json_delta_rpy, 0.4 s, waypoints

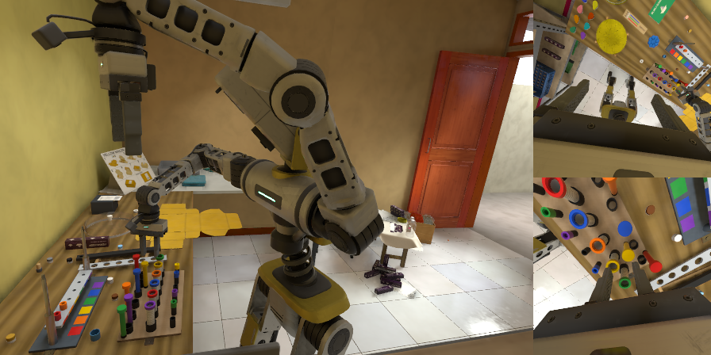R 310 -403 136, 1 0 -100, 79 -62 1, 35. L 440 77 611, 0 0 -100, 0 -100 0, 110. Base. Camera 515 575 693, -55 -79 -27, -83 55 7

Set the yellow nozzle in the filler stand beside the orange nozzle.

{"right": {"position": {"x": -84.0, "y": -18.3, "z": -24.1}, "rotation": {"roll": 0.0, "pitch": 0.4, "yaw": -0.1}}, "base": {"forward": -0.2, "left": 0.0, "turn_left": 0.0}}
